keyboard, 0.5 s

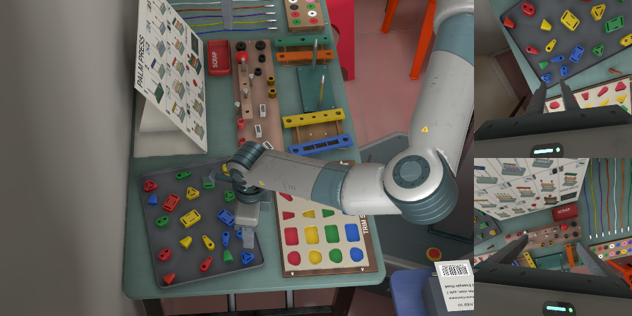R -16 1052 1276, 0 100 0, 32 0 95, 128. L 8 1230 712, 0 100 -2, 13 2 99, 34. Camera 2029, -1 80 60, 100 2 0

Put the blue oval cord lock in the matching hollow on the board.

L> a11 f4 w30 i1 e2
